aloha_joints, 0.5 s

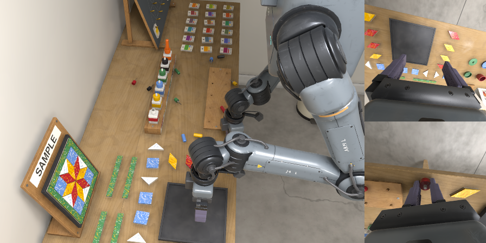R joints -28 17 -46 103 27 -69 5, 133 -92 22, 0 0 -100, -29 96 0, 27. L joints -36 7 -1 136 28 -100 -23, 220 290 209, 0 0 -100, 0 100 0, 94. Torso joints 696. Base. Camera 218 822 1119, 7 -67 -74, -99 -11 0
[-0.633, 0.120, -0.019, 2.369, 0.490, -1.753, -0.397, 1.00, -0.488, 0.294, -0.801, 1.790, 0.470, -1.211, 0.088, 0.28, 0.696, 0.000, 0.000, 0.000]

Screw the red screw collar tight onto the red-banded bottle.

[-0.634, 0.120, -0.017, 2.370, 0.491, -1.753, -0.399, 1.00, -0.392, 0.455, -0.873, 2.033, 0.232, -1.436, -0.261, 0.00, 0.696, 0.000, 0.000, 0.000]
